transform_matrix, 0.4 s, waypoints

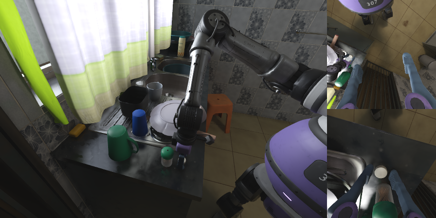R 443 -317 11, 0 0 -100, 72 69 0, 41. L 377 -8 355, 0 0 -100, 0 100 0, 100. Camera 693 -64 510, -42 -68 -60, -87 50 4
right matrix: -0.693 0.721 0.001 0.443 0.721 0.693 -0.001 -0.317 -0.002 0.000 -1.000 0.011; gripper: 0.041
left matrix: -1.000 -0.002 0.000 0.377 -0.002 1.000 -0.001 -0.008 0.000 -0.001 -1.000 0.355; gripper: 0.100

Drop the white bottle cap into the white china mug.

right matrix: -0.694 0.720 0.002 0.443 0.720 0.694 -0.001 -0.317 -0.002 0.001 -1.000 0.011; gripper: 0.024
